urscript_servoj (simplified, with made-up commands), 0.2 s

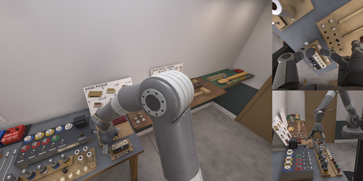R joints -20 22 26 120 -29 47 55, 401 303 45, 4 0 -100, 98 -17 4, 12, tips 0 -19 158, 30 112 167, 0 16 161, -30 111 168. Torso joints 744. Base. Camera 27 151 745, 81 -4 -58, -5 -100 0
servoj([-0.3444, 0.3754, 0.4538, 2.0994, -0.5106, 0.8150, 0.9572])
rq_move(234)
set_thumb([0.000, -0.019, 0.158])
set_index([0.030, 0.112, 0.167])
set_middle([0.000, 0.016, 0.161])
set_ring([-0.030, 0.111, 0.168])
set_torso([0.744])
set_base([0.000, 0.000, 0.0000])

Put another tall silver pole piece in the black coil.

servoj([-0.4201, 0.4738, 0.4154, 1.9469, -0.5441, 0.8888, 1.0407])
rq_move(233)
set_thumb([0.000, -0.020, 0.158])
set_index([0.030, 0.123, 0.158])
set_middle([0.000, 0.017, 0.160])
set_ring([-0.030, 0.122, 0.159])
set_base([0.000, 0.000, -0.0005])
